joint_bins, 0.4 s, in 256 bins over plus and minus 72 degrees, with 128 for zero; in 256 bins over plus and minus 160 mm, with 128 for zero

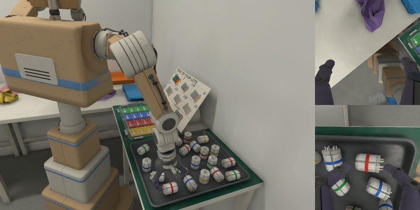R joints 76 147 -146 106 -16 -4 -87, -135 -566 48, 10 -13 -99, -61 78 -16, 66, tips 0 -42 146, 0 41 147. L joints 125 23 -112 90 -84 31 -118, 412 229 346, 0 0 -100, 0 -100 0, 126, tips 0 75 146, 0 -74 147. Torso joints 584. Base. Camera -632 -662 634, 85 28 -45, 34 -94 5

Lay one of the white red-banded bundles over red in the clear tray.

128 128 128 128 128 128 128 134 128 128 128 128 128 128 128 128 128 128 128 128 128 255 128 128 128 128 128 128 124 128 128 128
